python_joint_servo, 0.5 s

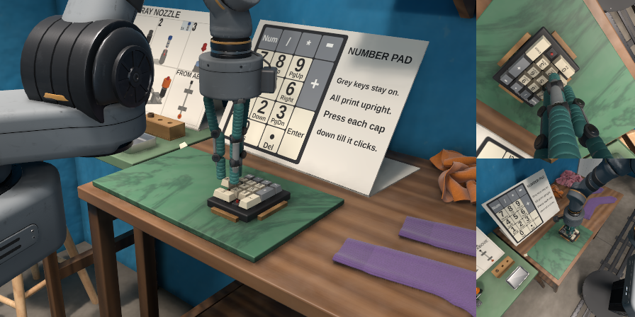R joints 46 -45 26 122 -10 37 94, 480 -116 848, 0 0 -100, -97 24 0, 18. Torso joints 702. Camera -237 -482 1197, 83 41 -37, 44 -90 1
arm.servo_j([0.799, -0.790, 0.455, 2.131, -0.168, 0.645, 1.643])
arm.gripper.move(0.018)
torso.move(0.702)

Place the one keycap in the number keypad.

arm.servo_j([0.795, -0.785, 0.486, 2.128, -0.161, 0.620, 1.662])
arm.gripper.move(0.033)
